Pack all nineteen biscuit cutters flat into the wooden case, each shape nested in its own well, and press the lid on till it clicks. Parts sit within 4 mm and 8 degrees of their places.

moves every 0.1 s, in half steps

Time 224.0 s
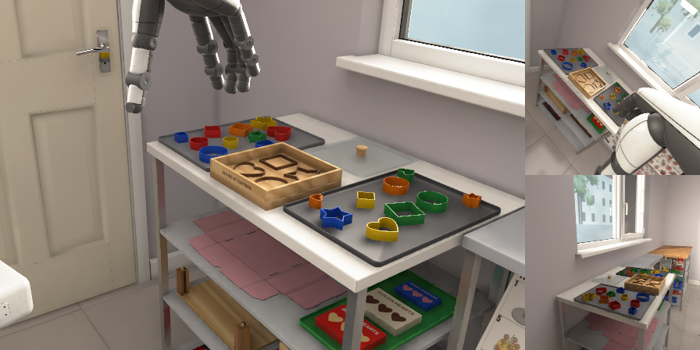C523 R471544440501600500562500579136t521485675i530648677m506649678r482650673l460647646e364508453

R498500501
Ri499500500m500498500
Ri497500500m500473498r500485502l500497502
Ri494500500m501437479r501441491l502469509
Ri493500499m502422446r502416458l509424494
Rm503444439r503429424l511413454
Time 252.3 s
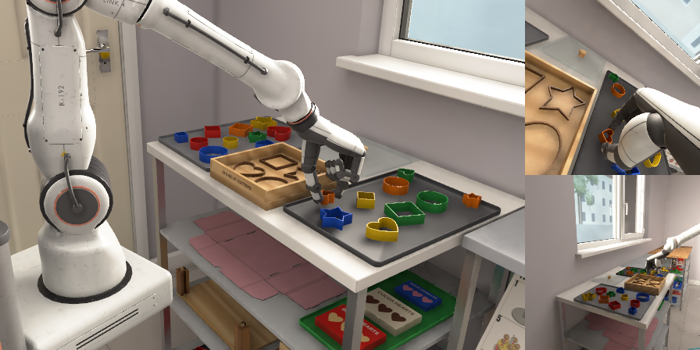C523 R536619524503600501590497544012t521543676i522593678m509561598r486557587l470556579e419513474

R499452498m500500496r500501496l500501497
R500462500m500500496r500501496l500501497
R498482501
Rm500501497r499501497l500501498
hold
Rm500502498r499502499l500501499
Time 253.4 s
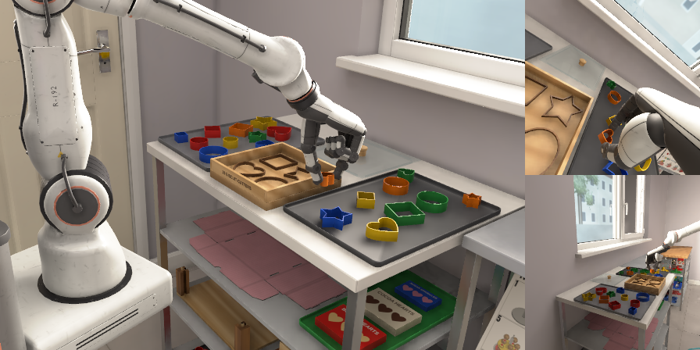C523 R534609525503600501587497549014t521543676i521593678m510563591r485559582l469559574e414513472

R461492533501458502500
R453498541501450502500
R448498547501444502500
R446500547501444504500
R446500547501444504500
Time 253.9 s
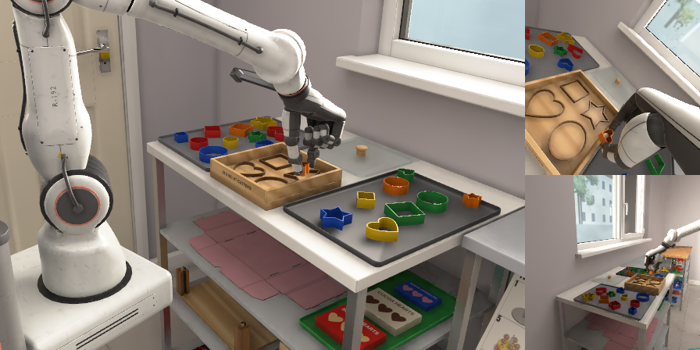C523 R522608536502600501556498583014t521543676i521593678m510563591r485559582l469559574e414513472

R446500545501444504500
R446498545503444505500
R448500547502444506500
R448500547502444506500
R448500545502444506500
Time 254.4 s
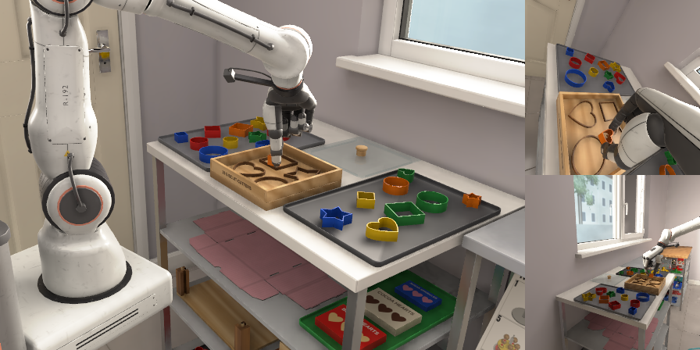C523 R507608549501600501506499600013t521543676i521593678m510563591r485559582l469559574e421513475

R446500545502442506500
R450502544502446506500
R453502541502450506500
R461508533500460506500
R471516524499472504500
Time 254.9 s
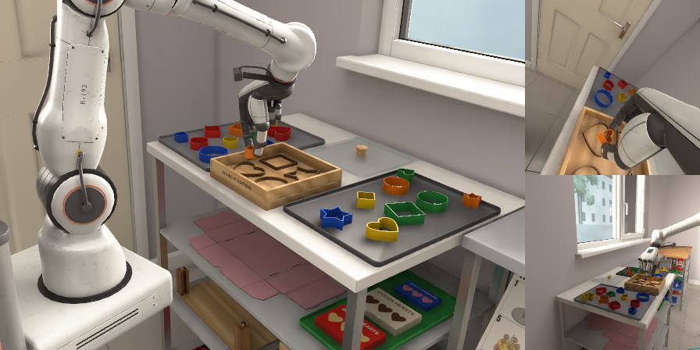C523 R494609561498600500458499591013t521543676i521593678m510563591r485559582l469559574e430514481

R485516512501484504500
R495508503
hold
hold
hold
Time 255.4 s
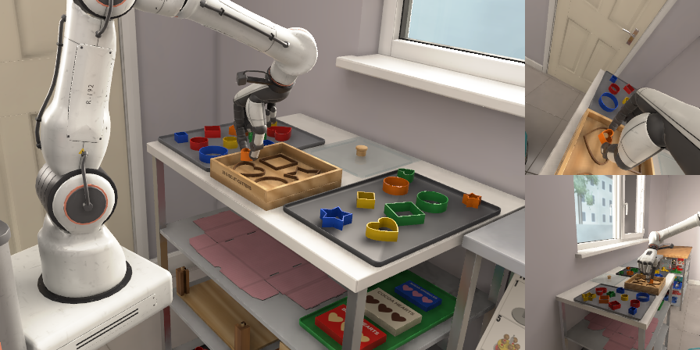C523 R492611563497600500452498588013t521543676i521593678m510563591r485559582l469559574e433514483

hold
R499498496
hold
hold
R498500499
R498512499499498498500
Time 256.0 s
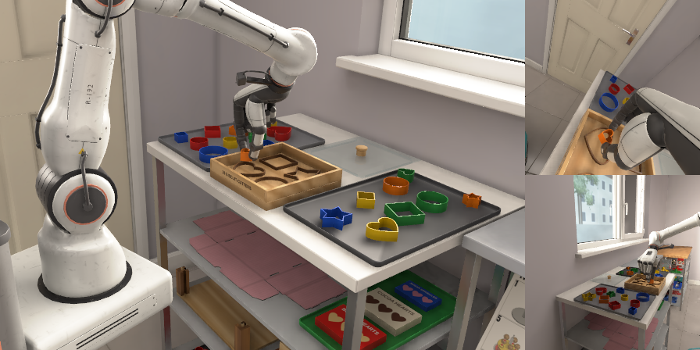C523 R492611562497600500452498588013t521543676i521593678m510563591r485559582l469559574e433514483

R498524499501496498500
R498528499
R499524498
R499516498
R499512498499500498500
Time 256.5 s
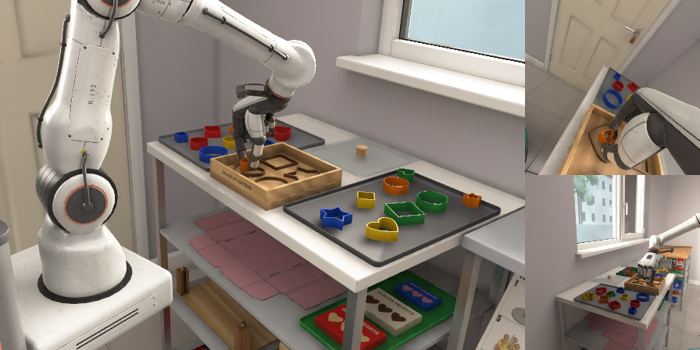C523 R492618562498600501451498587013t521543676i521593678m510563591r485559582l469559574e435515484

R499506498
hold
hold
R500500500t500504499i501496499
Rt500501500i500499500
R499500498t500499500i500501500
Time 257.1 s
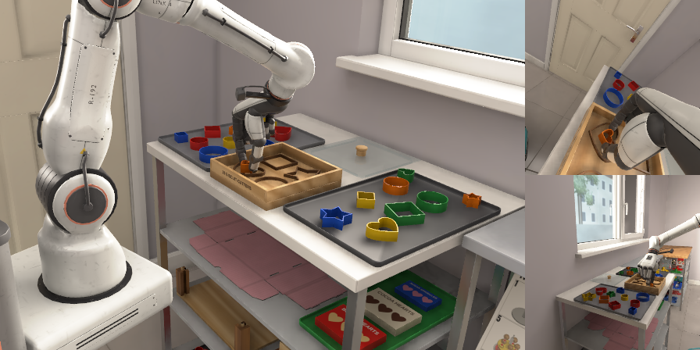C523 R492619562498600500451499587014t521543676i522593678m510563591r485559582l469559574e435515484

Rt500499500i500501500
Rt500498500i500502500
Rt500497500i500503500
R498490501t501493500i500506500m500499502r500499502l500499502
R498478501t501491500i500506500m500497505r500498506l500500504
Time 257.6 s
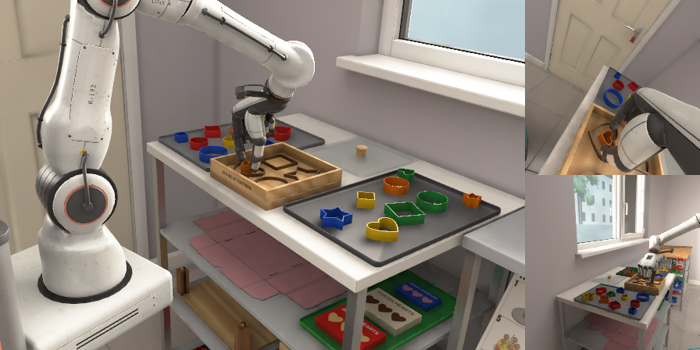C523 R492617563498600501451499587022t521537677i522598678m510563592r485559583l469558575e434515484

R499466498m499498510r500499505l501498507
R503462497t500496500m499500509r500500505
R518470499500504500500m499501508r500501505l500499502
R537480500500508500500m500500503r500500503l500500502
R565492501501512502500m500500503r500500503l501500502
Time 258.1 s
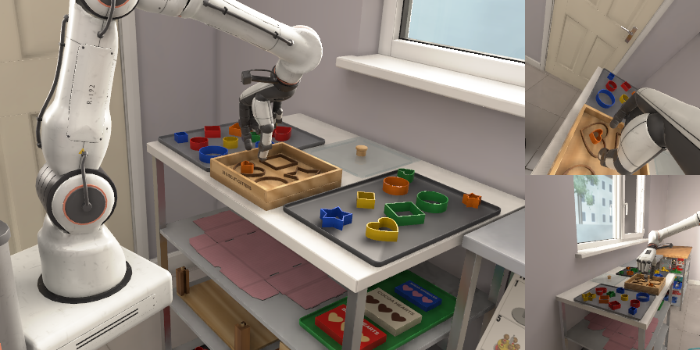C523 R498610563498600501454498589029t521532677i522602678m509561603r486558591l469557582e434515483

R585498502500518500500m500501502r500499502l501500502
R598502501500520500500m500501502r500499502l501500502
R600500502501520498500r500499502l500499502
R604500501501522498500
R606498503501522498500l501499501
